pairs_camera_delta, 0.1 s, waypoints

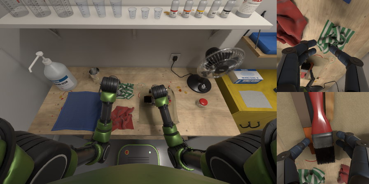R 120 58 830, 0 53 85, -4 85 -53, 63, tips 0 -41 145, 12 40 146, -12 40 146. L -147 -7 753, 5 40 91, -26 -88 40, 31, tips 0 24 145, 12 -23 146, -12 -23 146. Base. Head 0 58. Camera 1677, 0 -53 -85

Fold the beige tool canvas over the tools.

R: position x=+1 y=-20 z=-27 rotation rx=-0.4 ry=+0.3 rz=+0.4 grip=+1 thumb thumb_x=+0 thumb_y=-1 thumb_z=+0 index index_x=+0 index_y=+0 index_z=+0 middle middle_x=+0 middle_y=+0 middle_z=+0 | L: position x=+9 y=-10 z=+13 rotation rx=+0.6 ry=+0.0 rz=+0.0 grip=+1 thumb thumb_x=+0 thumb_y=+1 thumb_z=+0 index index_x=+0 index_y=+0 index_z=+0 middle middle_x=+0 middle_y=+0 middle_z=+0 | base forward=+0 left=+0 turn_left=+0.0 | head pan=-0.5 tilt=-0.1
